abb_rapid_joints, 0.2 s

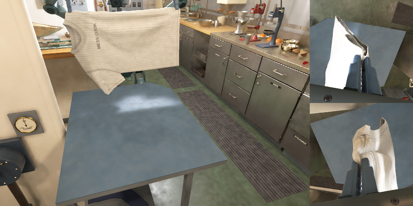R joints 143 49 -100 81 -72 107 -57, 458 -311 1381, 38 0 -92, -92 -1 -38, 4. L joints 150 49 -108 83 -68 103 -57, 450 311 1382, 40 1 -92, 92 1 40, 4. Torso joints 444. Base. Camera 1683 -165 1490, -82 22 -52, 26 96 0
T_ROB_R: MoveAbsJ [143.5,49.0,-99.5,81.1,-71.9,106.8,-57.4], vmax, fine, tool0;
T_ROB_R: g_MoveTo 3.9;
T_ROB_L: MoveAbsJ [150.1,49.4,-108.0,83.4,-68.2,103.4,-56.8], vmax, fine, tool0;
T_ROB_L: g_MoveTo 3.9;
Set_torso [443.7];
Set_base [0.0,0.0,0.0];

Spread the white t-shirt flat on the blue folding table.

T_ROB_R: MoveAbsJ [143.6,49.0,-99.5,81.3,-72.0,106.8,-57.3], vmax, fine, tool0;
T_ROB_R: g_MoveTo 6.1;
T_ROB_L: MoveAbsJ [150.3,49.7,-108.0,83.6,-68.3,103.3,-56.9], vmax, fine, tool0;
T_ROB_L: g_MoveTo 0.0;
Set_base [-9.5,21.4,-1.4];
